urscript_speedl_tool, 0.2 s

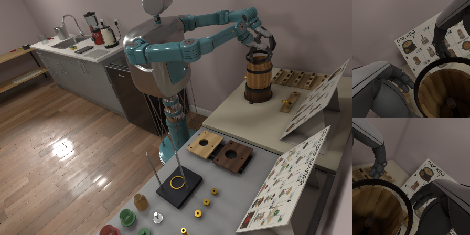R 364 532 1112, 8 98 18, 91 0 -41, 60, tips 0 9 122, 20 85 124, 4 84 125. L 419 532 1218, -12 98 -16, -82 0 57, 66, tips 19 -2 124, 22 -81 125, 4 -85 125. Base. Camera 1575, -13 60 79, 98 21 0

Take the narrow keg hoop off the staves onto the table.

speedl(in_tool([0.000, 0.000, 0.000, 0.00, 0.00, 0.00]), a=5) # right
rq_move(100) # right
set_thumb([0.000, -0.005, -0.001]) # right
set_index([0.000, 0.000, 0.000]) # right
set_middle([0.000, 0.000, 0.000]) # right
speedl(in_tool([0.000, 0.000, 0.000, 0.00, 0.00, 0.00]), a=5) # left
rq_move(123) # left
set_thumb([-0.043, -0.001, 0.000]) # left
set_index([0.000, 0.000, 0.000]) # left
set_middle([0.000, 0.000, 0.000]) # left
set_base([0.000, 0.000, 0.00])
